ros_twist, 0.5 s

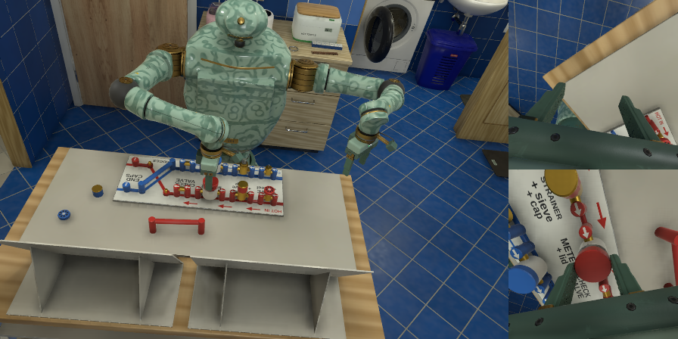R 488 -48 107, -1 0 -100, 100 -6 -1, 50. L 422 416 173, 0 1 -100, 71 -71 -1, 79. Base. Camera 1419 24 1045, -73 5 -68, -3 99 11

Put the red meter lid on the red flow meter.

right_twist: {linear: {x: 0.000, y: 0.000, z: -0.044}, angular: {x: 0.00, y: 0.00, z: 0.00}}
right_gripper: {position: 0.038}
left_twist: {linear: {x: 0.000, y: 0.000, z: 0.000}, angular: {x: 0.00, y: 0.00, z: 0.00}}
left_gripper: {position: 0.079}
cmd_vel: {linear: {x: 0.000, y: 0.000}, angular: {z: 0.000}}
